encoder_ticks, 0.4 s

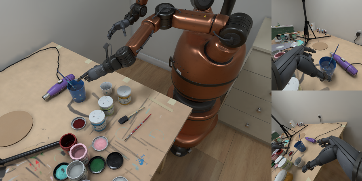R joints 13 37 -2 124 -48 -45 83, 526 -119 216, 30 89 -35, 91 -38 -18, 81, tips 13 -10 103, 18 89 104, 3 90 105, -11 90 102. L joints -40 102 -91 89 152 47 -25, 701 136 176, 53 -52 -67, -76 -65 -9, 60, tips 13 10 103, 13 -89 103, 6 -36 62, -8 -34 56. Torso joints 147. Camera 599 828 784, -13 -67 -74, -98 19 0
2200,2471,2022,3460,1502,1537,2996,81,13,-10,103,18,89,104,3,90,105,-11,90,102,1591,3209,1007,3059,3773,2588,1765,60,13,10,103,13,-89,103,6,-36,62,-8,-34,56,147

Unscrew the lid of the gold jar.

2200,2471,2022,3461,1503,1537,2995,81,13,-10,103,18,89,104,3,90,105,-11,90,102,1568,3174,1003,3148,3663,2686,1602,60,13,10,103,13,-89,103,6,-36,62,-8,-34,55,146
